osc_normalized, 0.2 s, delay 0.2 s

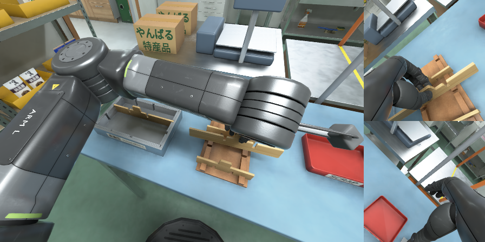R 399 -436 303, 0 0 -100, 100 0 0, 96, tips 15 -12 123, 21 106 124, 4 106 125, -13 107 122, -28 104 102. L 392 -110 117, 0 0 -100, -97 22 0, 1, tips 16 -39 124, 22 -55 125, 4 -56 126, -13 -49 122, -28 -51 109. Base. Camera 161 9 450, 62 11 -78, 14 -99 -3

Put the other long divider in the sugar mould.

[0.000, 0.000, 0.000, 0.000, 0.000, 0.000, -1.00, 0.000, 0.000, 0.000, 0.000, 0.000, 0.000, 0.000, 0.000, 0.000, 0.000, 0.000, 0.000, 0.000, 0.000, 0.000, -0.002, 0.000, 0.021, 0.000, 0.000, 0.000, 1.00, 0.000, 0.000, 0.000, 0.000, 0.000, 0.000, 0.000, 0.000, 0.000, 0.000, 0.000, 0.000, 0.000, 0.000, 0.000, 0.000, 0.000, 0.000]
